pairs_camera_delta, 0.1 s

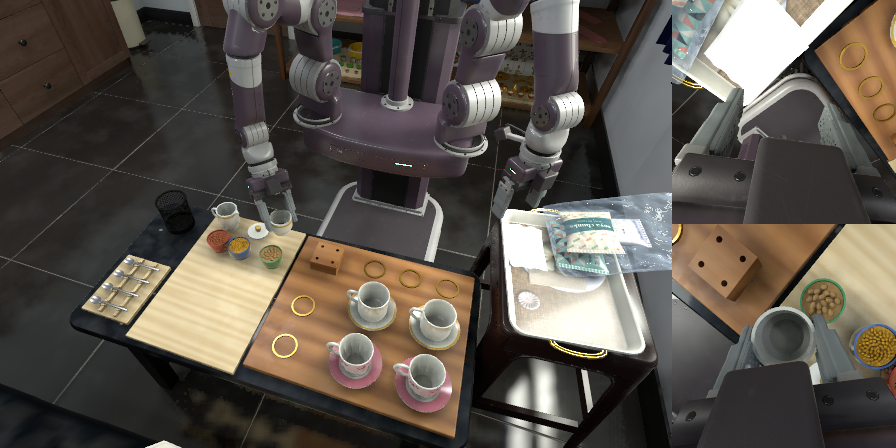R -137 -7 993, 26 92 31, -86 36 -35, 55. L 385 -40 854, 1 69 73, -93 27 -24, 78. Base. Camera 822, -1 -69 -73

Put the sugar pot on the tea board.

R: position x=+6 y=+16 z=-49 rotation rx=-0.1 ry=-0.3 rz=-1.2 grip=-11 | L: position x=+0 y=+0 z=+0 rotation rx=+0.1 ry=-0.1 rz=+0.1 | base forward=+0 left=+0 turn_left=+0.0
